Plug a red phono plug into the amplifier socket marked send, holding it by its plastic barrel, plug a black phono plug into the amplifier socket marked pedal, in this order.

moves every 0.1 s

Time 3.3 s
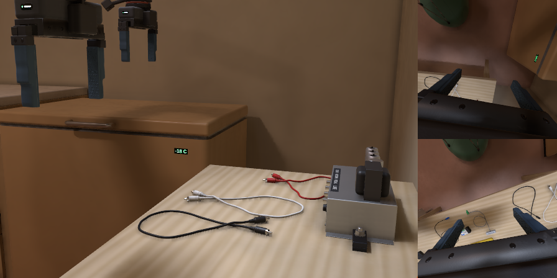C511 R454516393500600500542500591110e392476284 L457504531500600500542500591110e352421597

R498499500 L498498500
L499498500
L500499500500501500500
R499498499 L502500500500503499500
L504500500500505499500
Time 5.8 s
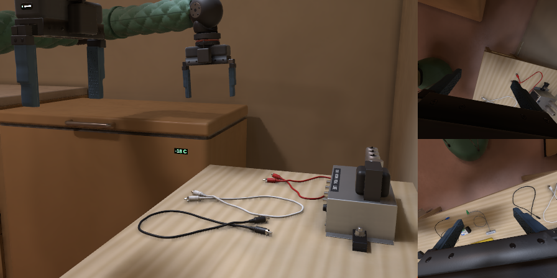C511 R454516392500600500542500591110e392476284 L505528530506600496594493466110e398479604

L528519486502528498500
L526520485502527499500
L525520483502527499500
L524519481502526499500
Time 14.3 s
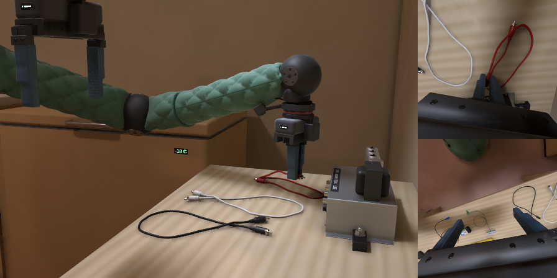C511 R454516392500600500542500591110e392476284 L549565471499600500561501580010e451539545

L507501491501471499500e509495487
L506500494500476499500e509496488
L504500497500484500500
L503500498500491500500
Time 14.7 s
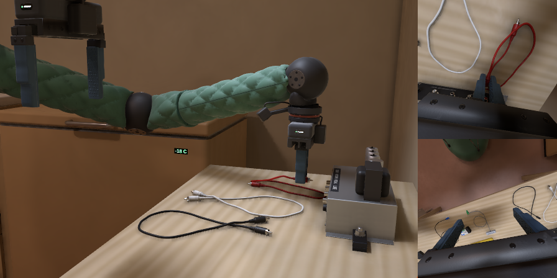C511 R454516392500600500542500591110e392476284 L552566468500600500534500594010e453538543

L502499499500496500500
hold
hold
hold
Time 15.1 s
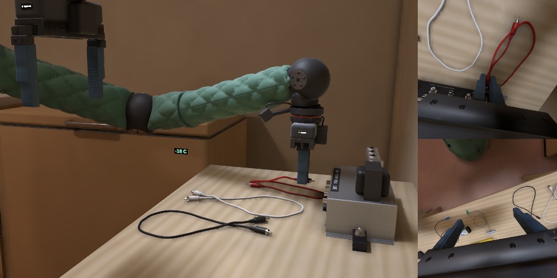C511 R454516393500600500542500591110e392476284 L553566468500600500532500595010e453538542

hold
L505498499
L510499499500499499500
L512499499
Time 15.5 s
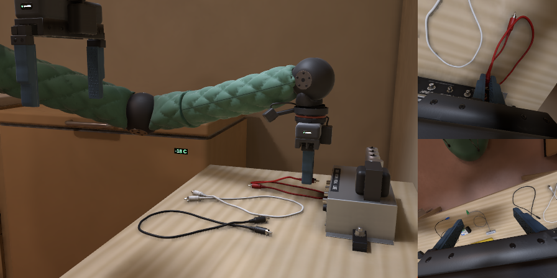C511 R454516392500600500542500591110e392476284 L555566468500600500532500595010e454538540

L509500500
L505498500
hold
hold
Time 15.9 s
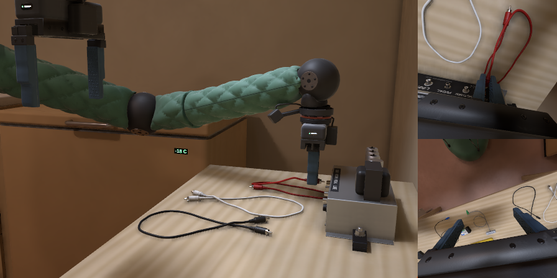C511 R454516393500600500542500591110e392476284 L558567468500600500531500595010e455538538

hold
hold
hold
hold
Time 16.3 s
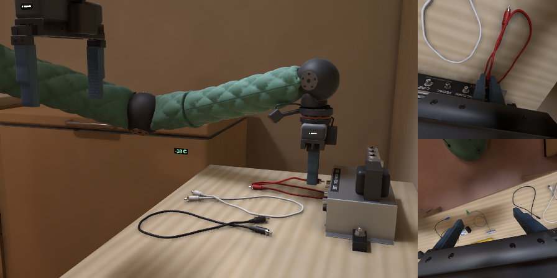C511 R454516392500600500542500591110e392476284 L558567468500600500531500595010e455538538

L500498499
L500498498
L501498498
L502498498
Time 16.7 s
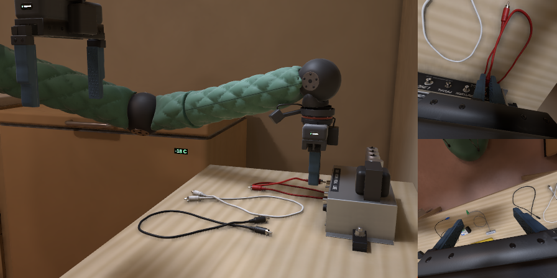C511 R454516392500600500542500591110e392476284 L559567468500600500531500595010e455538538

L503498498
L503498498
L504498498
L505498497
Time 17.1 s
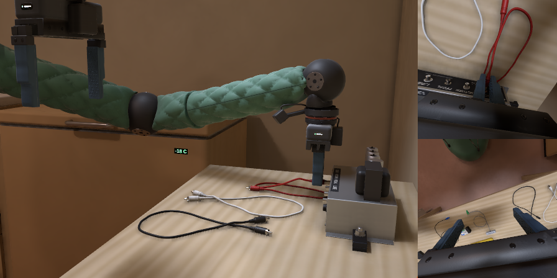C511 R454516393500600500542500591110e392476284 L561567467500600500531500595010e456537536

L505498497500500500500
L506498497
L506498497
L506498497
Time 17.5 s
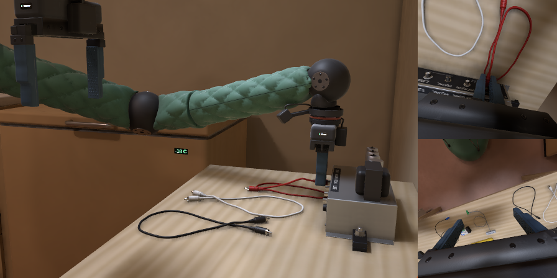C511 R454516393500600500542500591110e392476284 L562567467499600500531500595010e458537533

L505498498
R499499500 L504498498
L502498499
L499498500
